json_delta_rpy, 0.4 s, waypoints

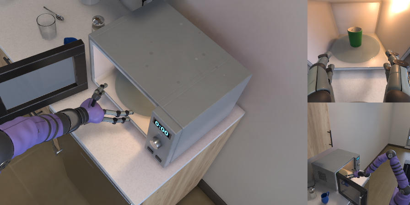R 110 -632 1052, 0 -93 -37, -100 0 0, 126, tips 19 -74 146, 18 74 147, -18 74 147, -18 -74 147. Camera -401 -197 2096, 34 -44 -83, -67 -74 11

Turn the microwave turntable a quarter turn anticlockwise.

{"done": true}
